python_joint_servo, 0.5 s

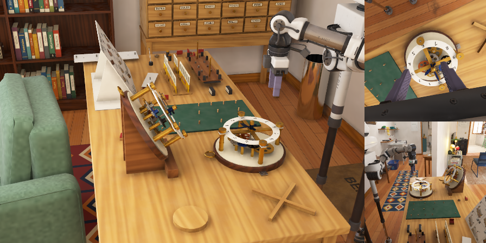R joints -94 105 66 124 64 100 151, 550 169 245, 0 0 -100, 12 99 0, 60. Torso joints 604. Base. Camera 1061 1469 848, -14 -87 -48, -99 14 2
arm.servo_j([-1.649, 1.828, 1.157, 2.169, 1.120, 1.752, 2.642])
arm.gripper.move(0.060)
torso.move(0.604)
base.move(0.000, 0.000, 0.000)

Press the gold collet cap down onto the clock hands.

arm.servo_j([-1.656, 1.826, 1.150, 2.174, 1.112, 1.758, 2.642])
